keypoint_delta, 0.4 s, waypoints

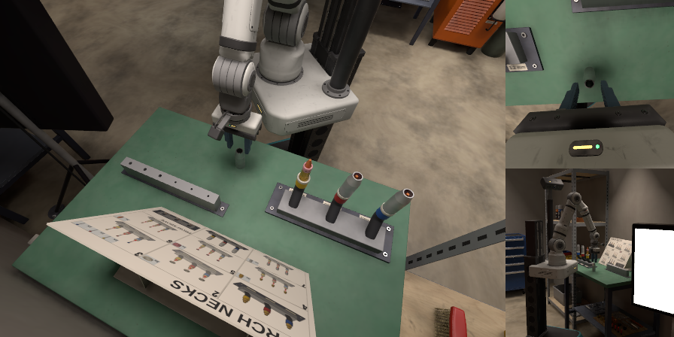R -32 511 397, 0 100 1, -93 0 37, 41. Base. Camera 609, 1 84 54, 100 -1 0

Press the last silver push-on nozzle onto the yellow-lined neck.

R500562501 B500500500
